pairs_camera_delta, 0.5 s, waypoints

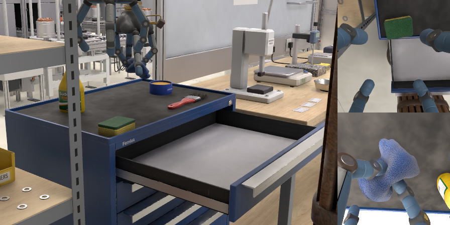R -118 -156 1519, -2 97 26, -98 4 -22, 13, tips 0 -26 175, 122 0 175, -1 7 174, -116 0 177. L -150 -176 1196, -1 97 26, -10 -26 96, 115, tips 0 67 179, 67 0 179, 0 -67 179, -67 0 179. Camera 1356, 1 -96 -27

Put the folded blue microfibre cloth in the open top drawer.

R: position x=+160 y=+51 z=-83 grip=-13 thumb thumb_x=+0 thumb_y=+22 thumb_z=-13 index index_x=+6 index_y=+0 index_z=-4 middle middle_x=+1 middle_y=-32 middle_z=-28 ring ring_x=+0 ring_y=+0 ring_z=+0 | L: position x=+1 y=-1 z=+0 grip=+1 thumb thumb_x=+0 thumb_y=+0 thumb_z=+0 index index_x=+0 index_y=+0 index_z=+0 middle middle_x=+0 middle_y=+0 middle_z=+0 ring ring_x=+0 ring_y=+0 ring_z=+0
